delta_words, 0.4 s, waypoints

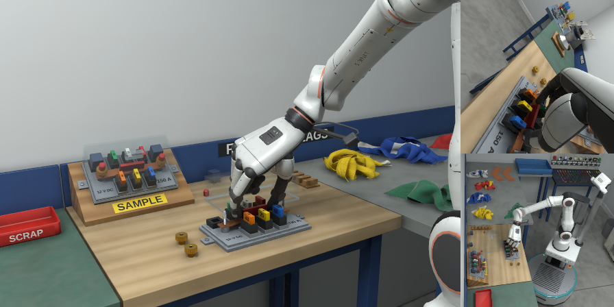R 46 362 910, -16 94 30, -87 0 -49, 43, tips 21 22 177, 21 110 178, 9 62 105, -14 57 89, -30 56 83. Base. Camera 415, 0 26 97, 100 2 0

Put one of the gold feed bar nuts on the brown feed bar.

R up 50 open 1t500500500i500500500m500500500r499500505l501500502
